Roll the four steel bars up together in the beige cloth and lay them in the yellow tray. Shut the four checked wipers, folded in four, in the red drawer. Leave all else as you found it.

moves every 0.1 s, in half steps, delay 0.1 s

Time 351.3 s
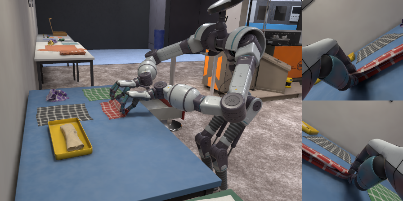C520 R447647651445581480425441470000t521551652i528569654m506565653e510599784 L466646597446581477576558529000t522455654i530437655m505442653e605616542

R500498500t501497499i501502498m500509500 L500498500t501496497i500493500m501487500
R500496500t500484501i501512500m500516501 Lt499510500i499484500m500479502
R501496502t500481502i500513501m500516502 L502496499t499514500i499482500m501483501
R501496502t500484502 Lt499514501i500485499m501487501
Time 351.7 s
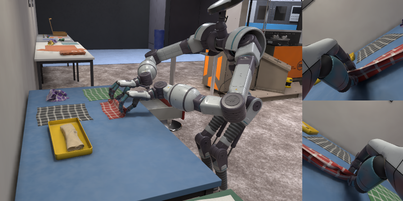C520 R447646651445581480425441470020t521539652i530579654m506580654e510599784 L466646597446581477576558529017t522461653i530423655m505423654e605615542

Rt500494501m500503501 L501496502t500506500i500494499m501494500
R502498499i500501500 Li500499500
R502498499t500501500i500499500m500499500 L501498502
R502496499i500499500 L502498499t500499500
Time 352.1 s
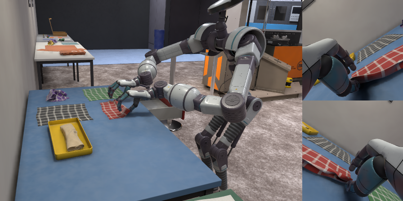C520 R447646651445581480425441470029t521533653i530583655m506583655e510599784 L466645597446581477576558529029t522467653i530417655m506417654e605615542

L502496499
R500498500
hold
hold
R511500504 L511500504
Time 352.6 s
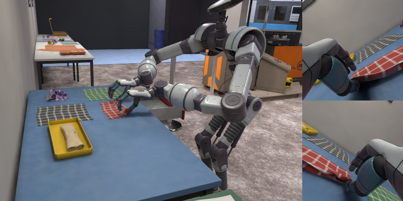C520 R447645651445581480425441470028t522534653i530582655m506583655e510599784 L466644597446581477576558529028t522466653i530418655m506417654e605615542

R521498508 L521500508
R527498509501500497500 L527498509502500499500
R527498509e502492510 L527496509501500497500e508496494
R525498510501500497500 L525498510e506494493
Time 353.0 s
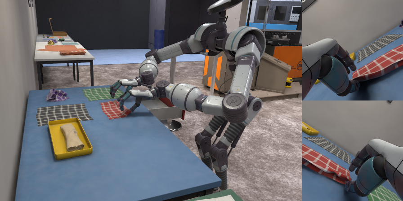C520 R452645653446582480424442470028t522534653i530582655m506583655e511599787 L471644599447582478576558529028t522466653i530418655m506417654e607615541

R525498510 L525500510501498497500e506498495
R526500508501500497500 L525498510
R526498508501500497500 L524496509501500497500
R525494510502500495500 L525494510502500495500
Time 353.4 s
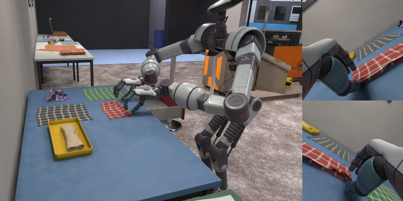C520 R457644655447582481423443470028t522534653i530582655m506583655e512598789 L476644601448582478577557530028t522466653i530418655m506417654e609615540

R525488510505500491500 L527490509502500490500
R526484508506500488500 L527484509503500488500
R524482509505502487500 L524482509505500487500
R525480510505500487500e494476505 L525482510505500487500e495480489
